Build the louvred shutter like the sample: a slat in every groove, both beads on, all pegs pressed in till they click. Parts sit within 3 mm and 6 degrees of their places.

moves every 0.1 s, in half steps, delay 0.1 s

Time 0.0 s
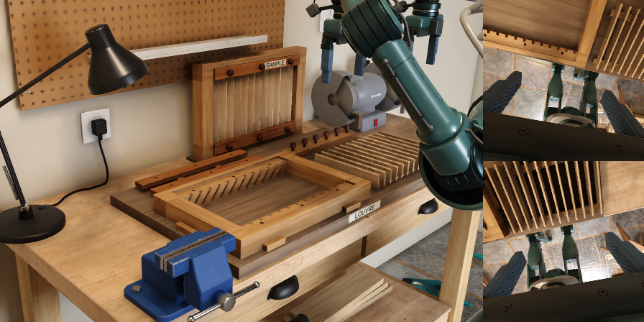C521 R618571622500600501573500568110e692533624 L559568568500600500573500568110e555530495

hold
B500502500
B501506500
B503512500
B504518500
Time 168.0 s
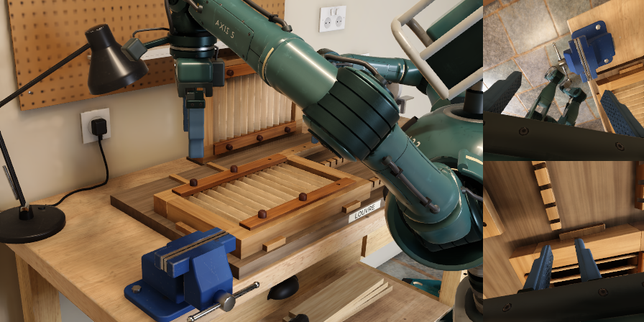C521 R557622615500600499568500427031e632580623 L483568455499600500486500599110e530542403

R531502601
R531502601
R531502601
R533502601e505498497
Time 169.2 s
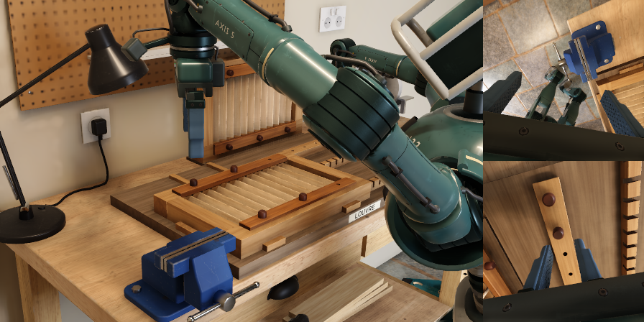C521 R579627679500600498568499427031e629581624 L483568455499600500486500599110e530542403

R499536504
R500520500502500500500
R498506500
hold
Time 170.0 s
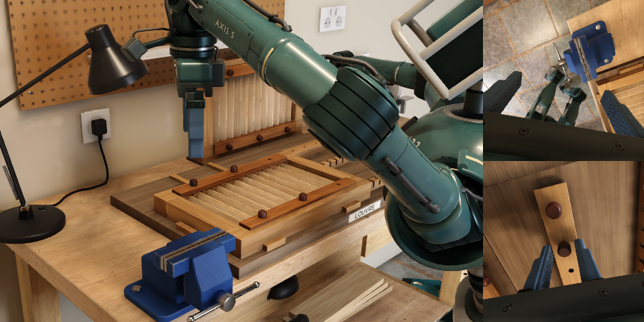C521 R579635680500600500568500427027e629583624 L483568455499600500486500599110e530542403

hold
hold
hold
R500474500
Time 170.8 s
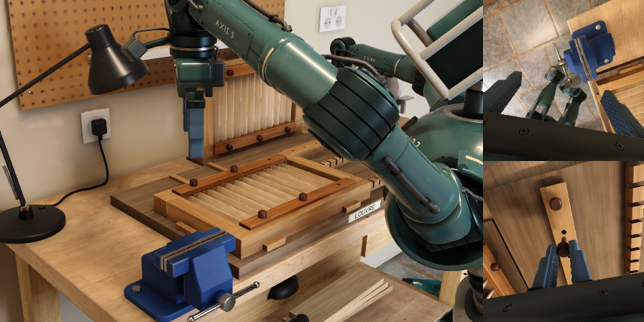C521 R579622680499600500568500427016e628580624 L483568455499600500486500599110e530542403

R451472435e507488497
R441492421
R437498418
R437500418
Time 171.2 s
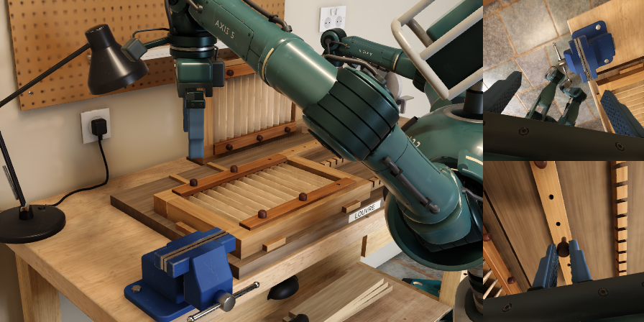C521 R568617666500600500568500427016e629578623 L483568454499600500486500599110e530542403

R437500418
R437500418
R438500416e472478497
R439500418
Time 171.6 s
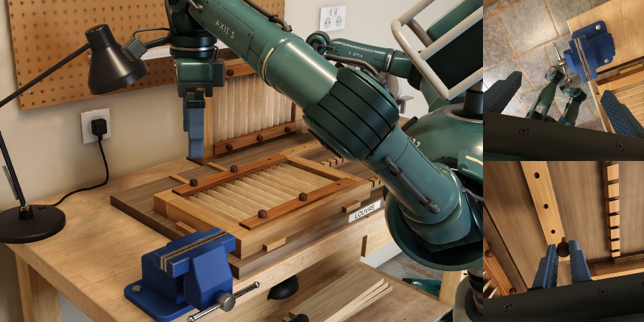C521 R554616648500600500568500427016e625576623 L483568455499600500486500599110e530542403

R439500418
R437500418
R437500418
R439500420
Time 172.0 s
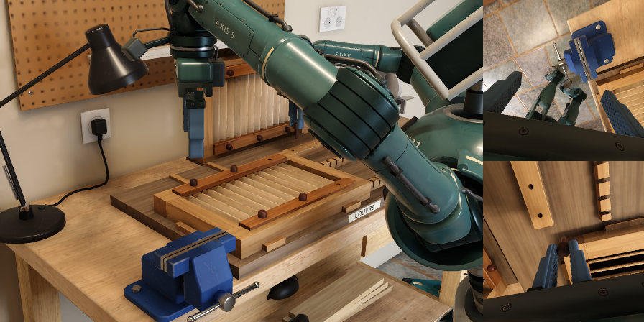C521 R540616630500600500568500427016e616571622 L483568455499600500486500599110e530542403

R439500420
R437498420e438476481
R442504423e439474477
R460520448
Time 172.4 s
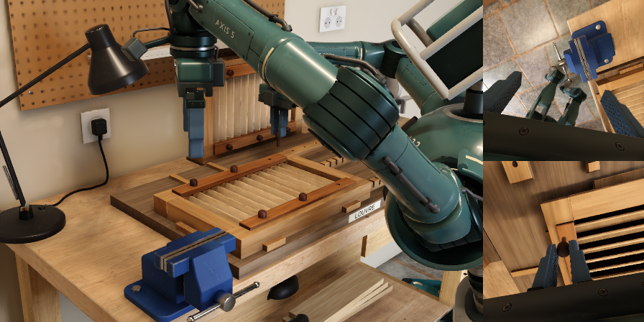C521 R526616612500600500568500427016e603567619 L483568455499600500486500599110e530542403

R482532477
R495524493
hold
hold
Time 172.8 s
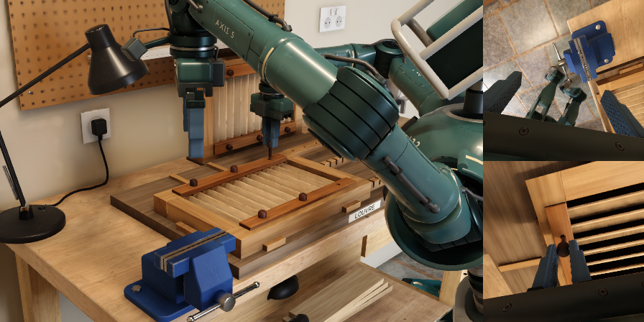C521 R522621606500600500568500427016e597566617 L483568455499600500486500599110e530542403

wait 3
R500508502502500500500
R500516502504500503500
R500522500
R500522500
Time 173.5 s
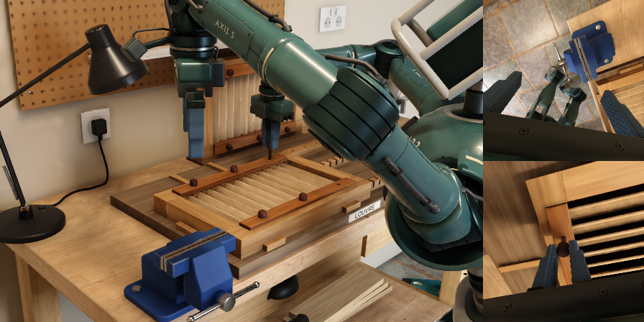C521 R522623607499600502568502427016e597567618 L483568455499600500486500599110e530542403

R500524500
R500522500
R502520500
R502510500500500500500
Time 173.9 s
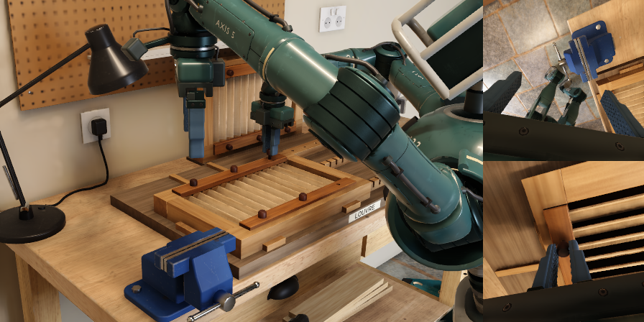C521 R522627607498600502568503427016e597568618 L483568454499600500486500599110e530542403

hold
hold
R500504502500500500510
R500498502500500500508
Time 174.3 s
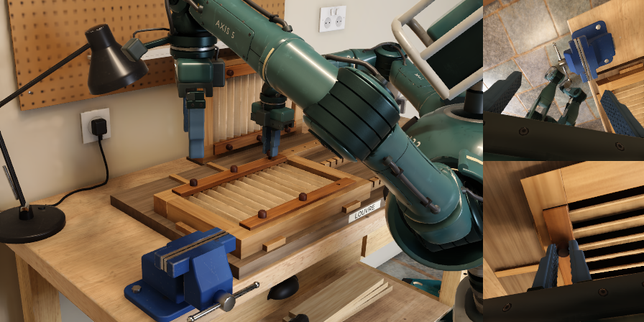C521 R522627607498600502568503427016e598569618 L483568454499600500486500599110e530542403

R500486502498500498500
R500474502497500495500
R495478505
R490486508
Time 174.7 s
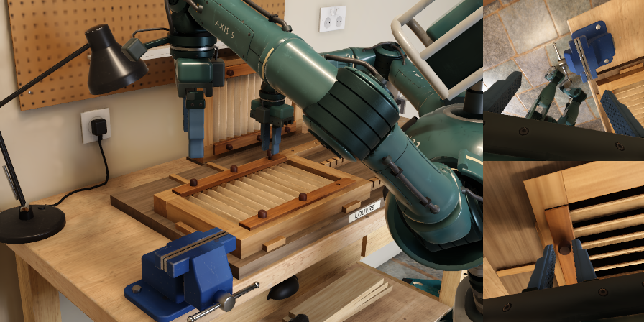C521 R522625607500600501568501427024e597568618 L483568455499600500486500599110e530542403

R486496512
R487506514
R492522509
R497532504
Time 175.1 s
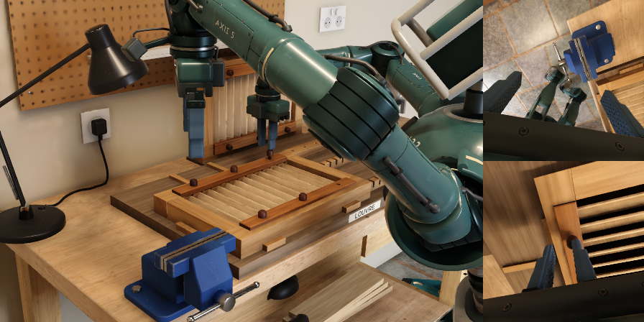C521 R520624609500600501568501427024e595568617 L483568455499600500486500599110e530542403

R500536500
R502544500
R502536500
hold
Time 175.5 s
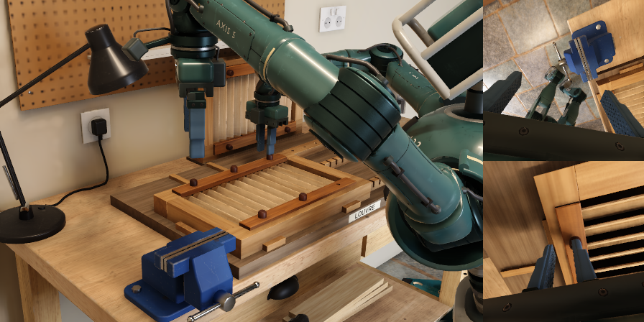C521 R519627610500600501568501427024e594569618 L483568454499600500486500599110e530542403

hold
hold
R500500500500500500507
R505476505
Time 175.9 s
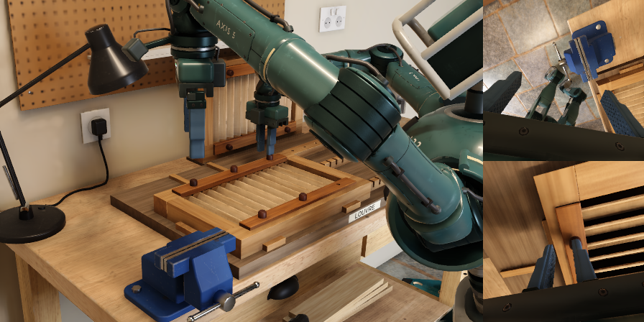C521 R519627610500600501568501427024e594570618 L483568454499600500486500599110e530542403

R525462531e532484506
R549464555
R563482570
R565498578
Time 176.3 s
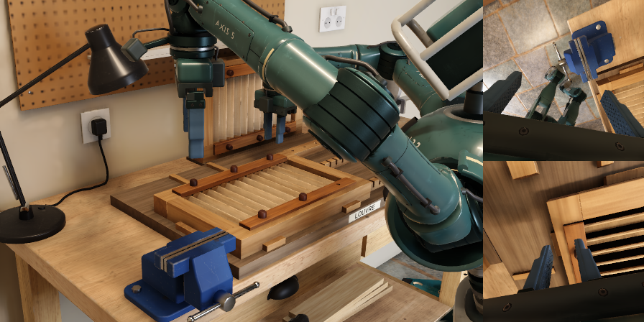C521 R527621618499600501568501427031e601568619 L483568454499600500486500599110e530542403

R567504581
R567504579
R569504579
R569504579
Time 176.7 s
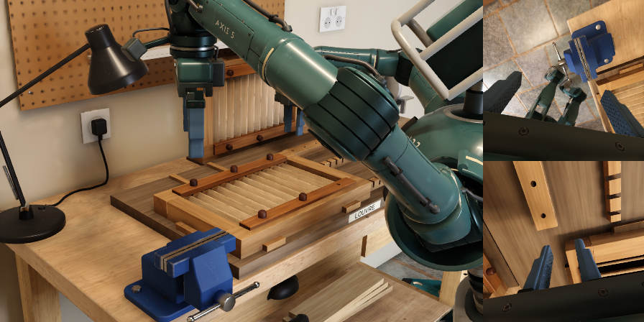C521 R542621636499600500568501427031e615573623 L483568455499600500486500599110e530542403

R567504579e546514502
R567502579
R567502579
R567504581
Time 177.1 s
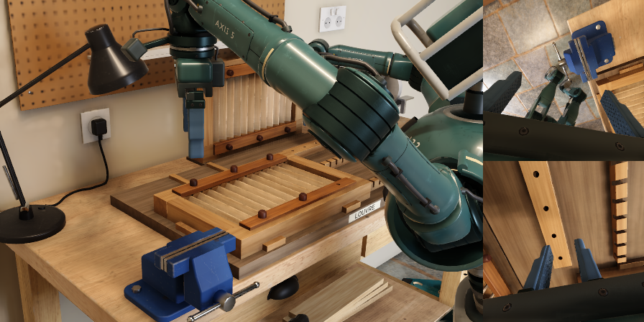C521 R557622653499600500568501427031e626577623 L483568454499600500486500599110e530542403

R567504581
R567504579
R569504579
R569504581
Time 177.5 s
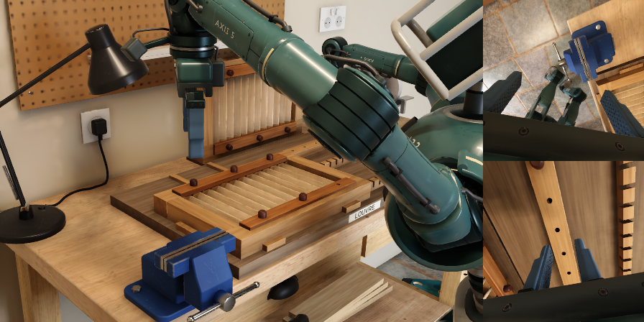C521 R573623671499600500568500427031e630581623 L483568455499600500486500599110e530542403

R569504581
R564508576
R542530552
R520552526e491506505
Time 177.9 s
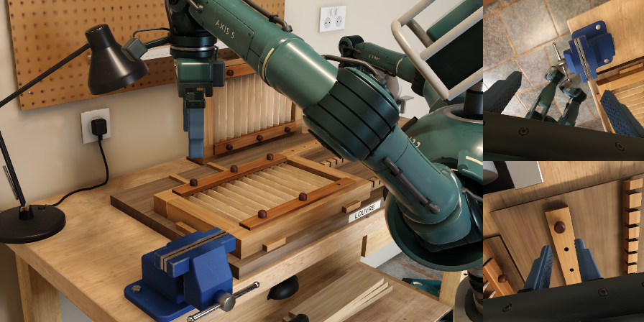C521 R587625687499600499568500427031e628581624 L483568455499600500486500599110e530542403

R507550509
R502536502
R498520500
hold
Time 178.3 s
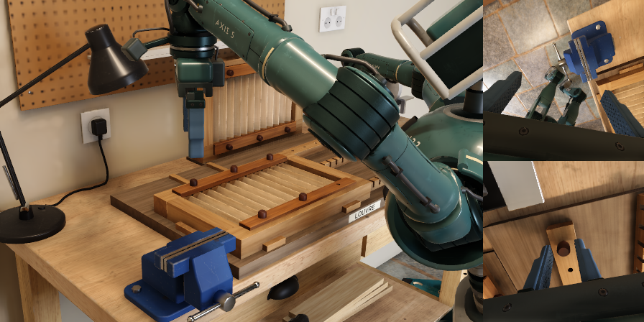C521 R589634689500600500568500427031e627582624 L483568455499600500486500599110e530542403

hold
hold
R500500500500500500469
hold
hold
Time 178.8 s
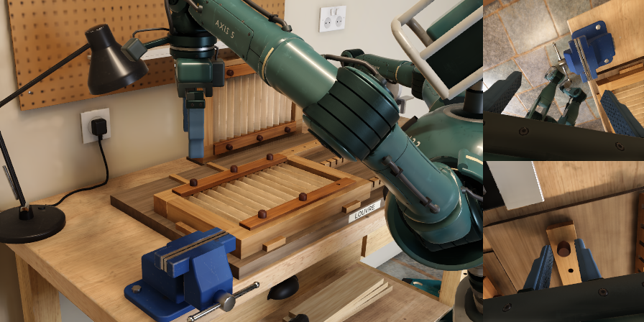C521 R589635689499600500568501427028e627583624 L483568455499600500486500599110e530542403

hold
hold
hold
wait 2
R500472500
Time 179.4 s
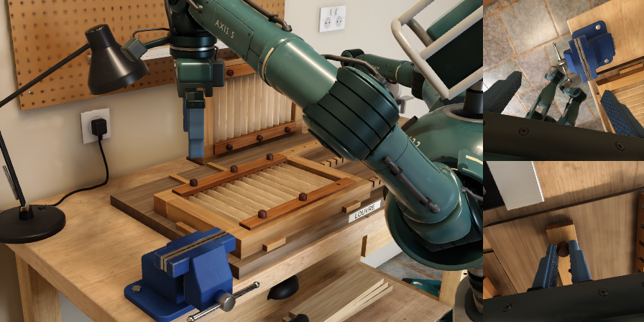C521 R589635689499600500568500427016e627583624 L483568455499600500486500599110e530542403

R500442500
R497422493
R495420481
R488446451
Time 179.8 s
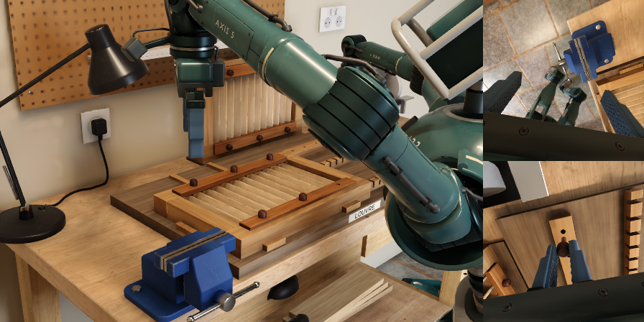C521 R588622688499600500568501427016e626580624 L483568455499600500486500599110e530542403

R483478424
R480496407
R475500396
R475502390
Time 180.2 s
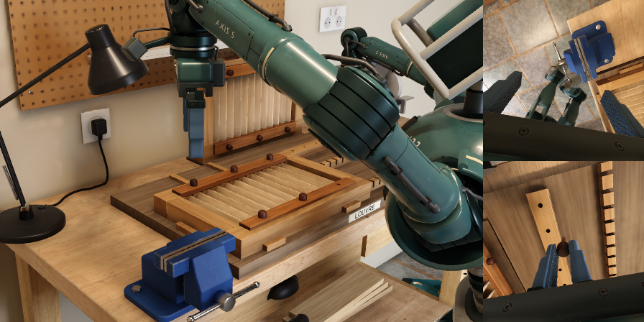C521 R585616671500600501568501427016e637583623 L483568455499600500486500599110e530542403

R475502388
R477502388
R477500388
R475502390
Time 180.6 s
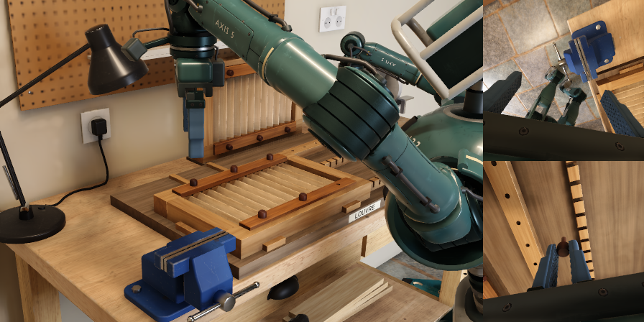C521 R579616647500600502568501427016e644589621 L483568455499600500486500599110e530542403

R475502390
R477502388
R477502388
R475502388
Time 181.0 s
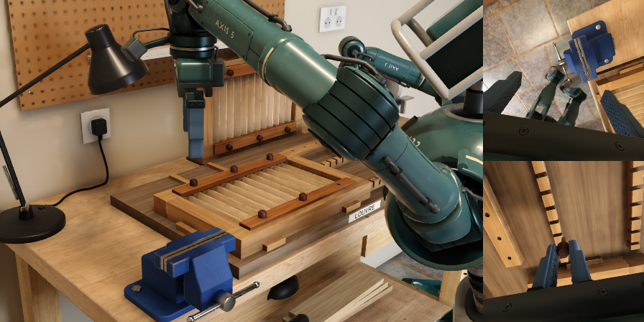C521 R574616624500600502568502427016e645589621 L483568455499600500486500599110e530542403

R475500390e473470505
R477502390e467456504
R477502388e459450505
R477500388e447448503
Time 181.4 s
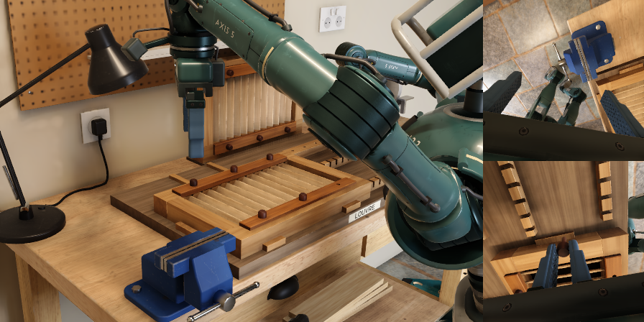C521 R568616600500600502568502427016e639583622 L483568455499600500486500599110e530541403

R477502388496500499500e437440499
R477502390e428434492
R477500390e420430484
R483512412
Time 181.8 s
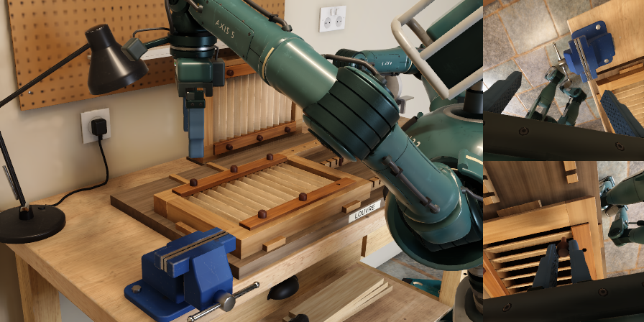C521 R563616577499600502568502427016e625569622 L483568455499600500486500599110e530542403

R489532445
R496532475
R499516492
hold
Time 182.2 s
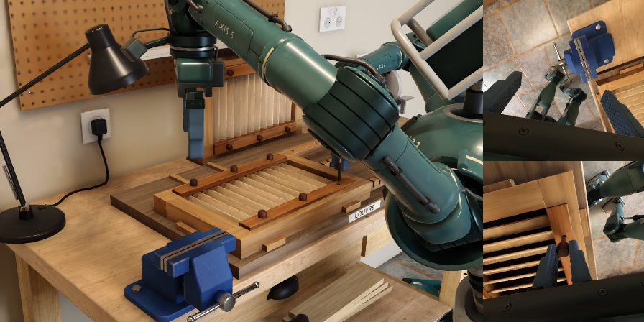C521 R561621566499600501568501427016e614563619 L483568455499600500486500599110e530542403

hold
R500502500
R498508500
R498516498502500500500
R500522498
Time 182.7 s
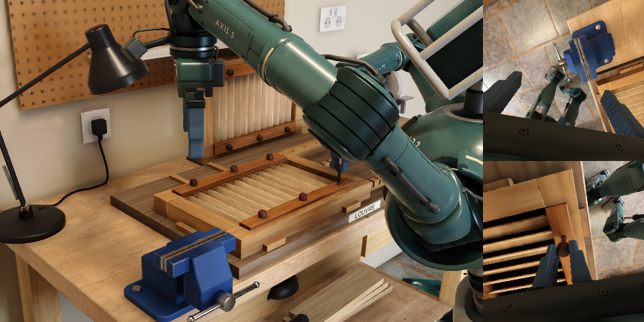C521 R560622566499600501568501427016e614563620 L483568455499600500486500599110e530542403

R500524500502500500500
R500522500
R500520500
R500516500
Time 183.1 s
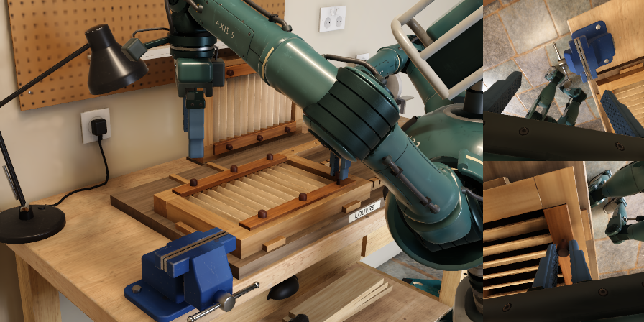C521 R560627566499600502568502427016e612564620 L483568455499600500486500599110e530542403

hold
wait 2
R500504500500500500510
R500498500500500500508
R500488500498500500500
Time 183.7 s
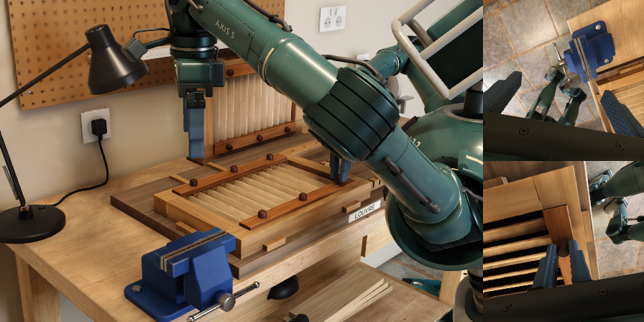C521 R560628566499600503568503427016e612565620 L483568454499600500486500599110e530542403

R500476502496500499500
R495476505
R490484510e505490497
R487496514
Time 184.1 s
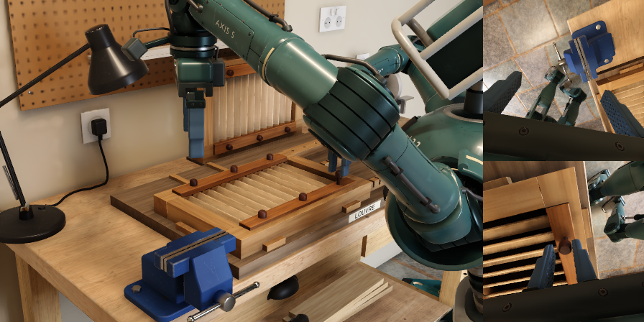C521 R560624567499600501568501427024e613564620 L483568454499600500486500599110e530542403

R487506514
R492520511
R493534507
R493536507
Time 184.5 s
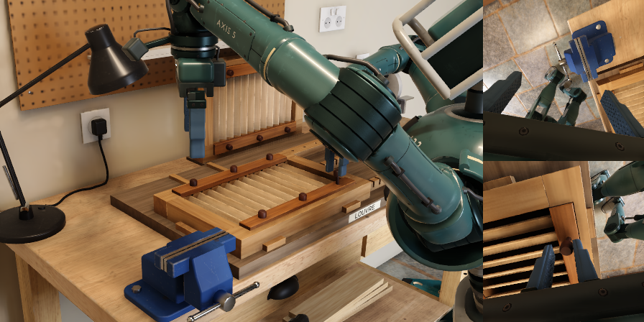C521 R559626568500600500568500427026e613564620 L484568454499600500486500599110e530542403

R493530507
R493518507
hold
hold
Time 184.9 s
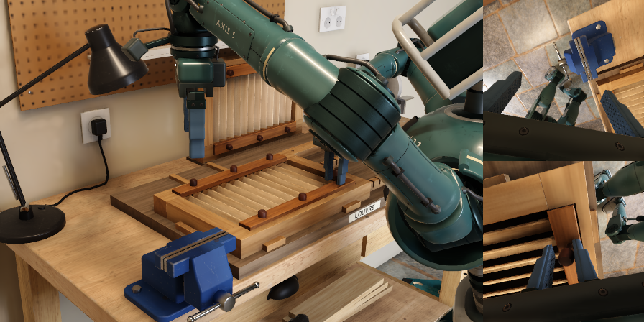C521 R558630568500600500568500427026e612566621 L483568454499600500486500599110e530542403

hold
R500500500502500500505
R505496495
R508494491
R510490490
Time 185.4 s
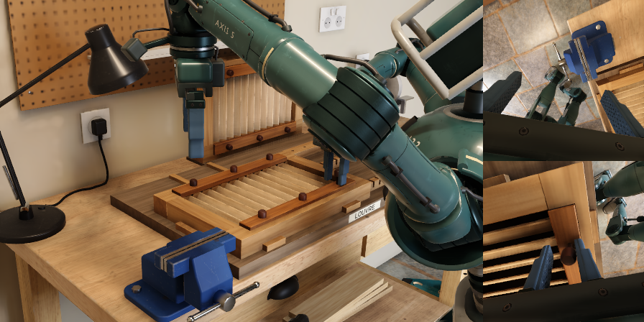C521 R559630568500600501568500427031e612566620 L483568455499600500486500599110e530542403

R507482493
R503476496
R500484498
R500494500
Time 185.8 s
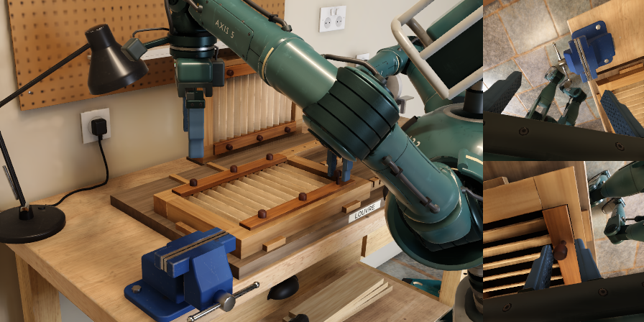C521 R560626566500600501568501427031e612565620 L483568455499600500486500599110e530542403

hold
hold
R500506500
R500512500
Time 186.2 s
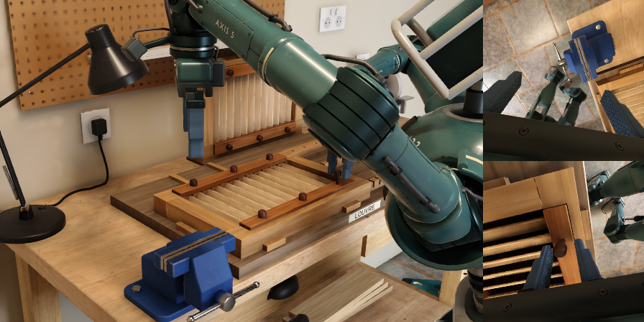C521 R560626566500600501568501427031e613564620 L483568455499600500486500599110e530542403

hold
hold
hold
R500502500500500500469
hold
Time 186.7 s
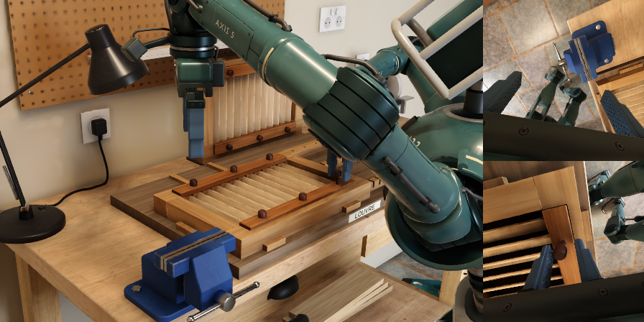C521 R560627566500600501568501427031e612565620 L483568455499600500486500599110e530542403

R500500500
hold
hold
hold
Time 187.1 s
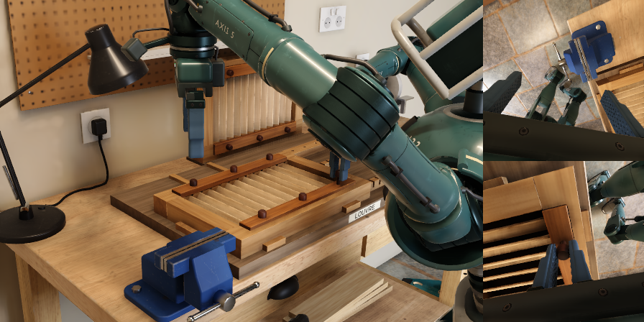C521 R560627566500600501568501427016e612565620 L483568455499600500486500599110e530542403

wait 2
R500506500
R500514500
R500516500
R500518500
Re498498498
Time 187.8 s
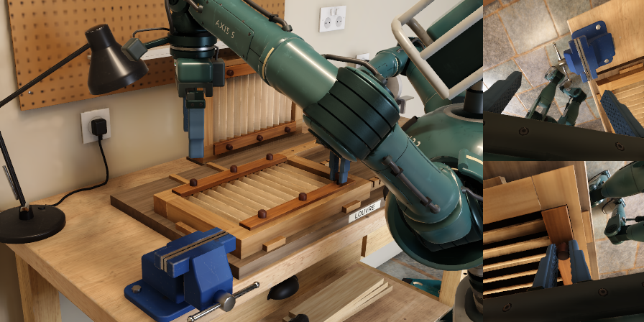C521 R560629566500600501568501427016e612566620 L483568454499600500486500599110e530542403

hold
hold
hold
R500504500500500500510
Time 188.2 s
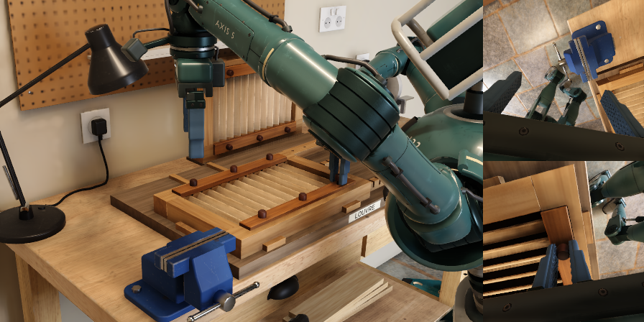C521 R560630566500600501568501427016e612565620 L483568454499600500486500599110e530542403

R500500500500500500508
hold
R500496500
R500484500
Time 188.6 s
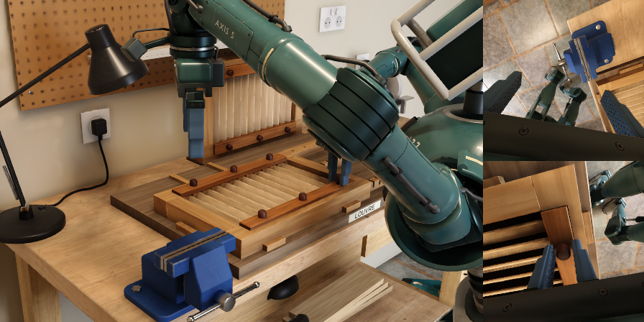C521 R560630566500600501568501427024e612565620 L483568455499600500486500599110e530542403

R500472500
R500474500
R498480502
R493488507
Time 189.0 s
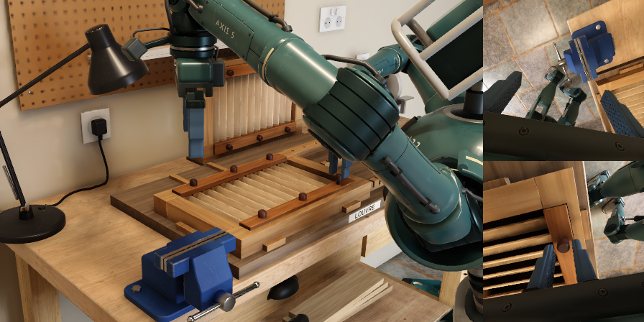C521 R560625566500600501568501427024e613564620 L483568455499600500486500599110e530542403

R490494512
R487502514
R490508512
R495520505
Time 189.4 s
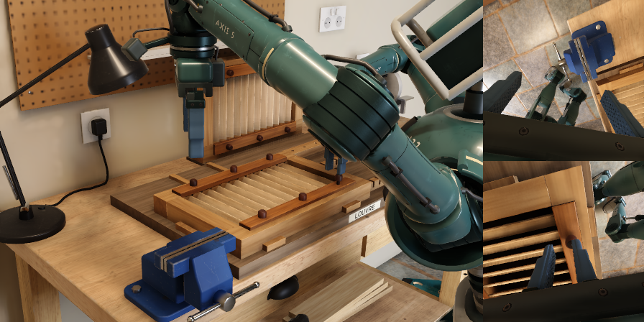C521 R558624569500600501568501427024e613564620 L483568455499600500486500599110e530542403

R498528502
R500534500
R502534500e496506501
R502526500e496500499
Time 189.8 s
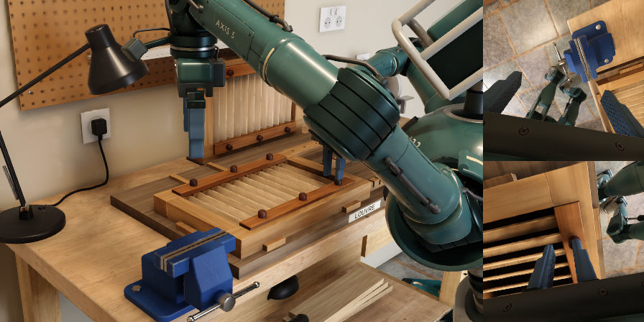C521 R557628569500600501568501427024e612566620 L483568454499600500486500599110e530542403

R502526500500500500500
hold
hold
R500496500502500500507
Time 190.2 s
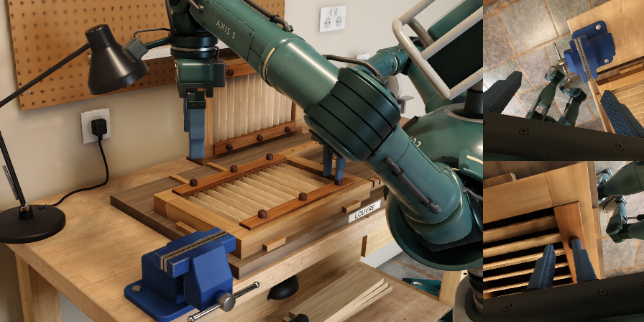C521 R557628569500600500568500427024e613565620 L483568454499600500486500599110e530542403

R500466500
R500430500
R500406500
R500400500500500500500e511464486
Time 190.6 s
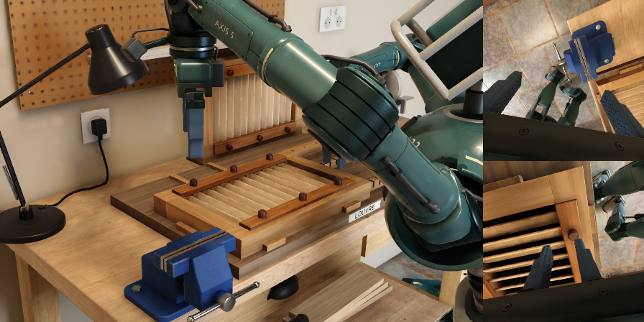C521 R558617569500600501568501427031e614563620 L483568455499600500486500599110e530542403

R498404500e509460483
R498418500
R500438500
R500468500
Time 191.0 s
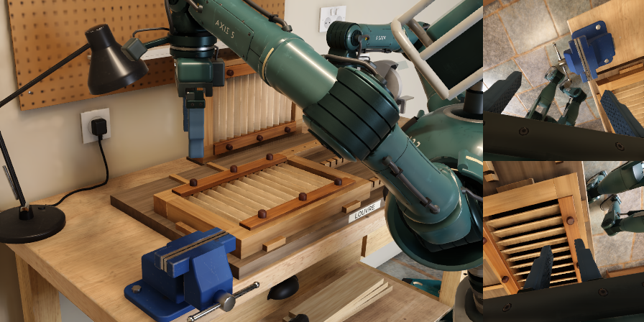C521 R558598569500600500568501427031e615556616 L483568454499600500486500599110e530542403

hold
R500500500
hold
hold
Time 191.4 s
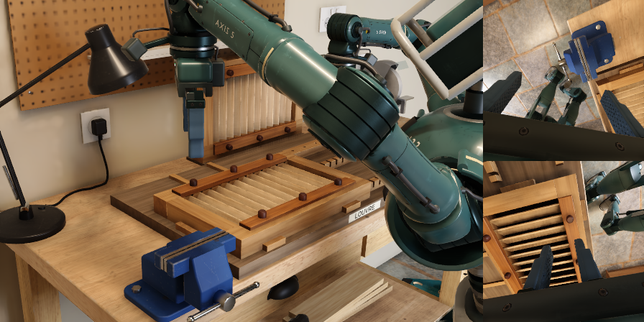C521 R558595569500600500568500427031e615554616 L483568455499600500486500599110e530542403

hold
hold
hold
hold
